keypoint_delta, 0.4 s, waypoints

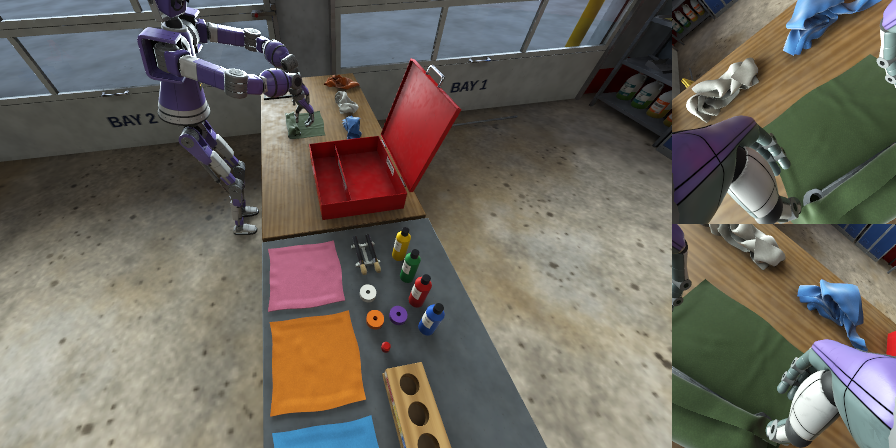R -198 803 1405, -38 92 -7, 91 39 16, 34, tips 15 22 125, 21 72 125, 4 72 125, -12 72 122. L -232 802 1594, -38 92 -7, -91 -39 -16, 36, tips 15 -22 124, 21 -73 125, 4 -73 125, -13 -73 122. Base. Camera 1734, -1 76 64, 100 2 0

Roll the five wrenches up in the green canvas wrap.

R487474497522515505545505510t500496500i500505500m500504500r500505500 L487473497521517505541506509t500505500i500497500m500496500r500496500 B500500500
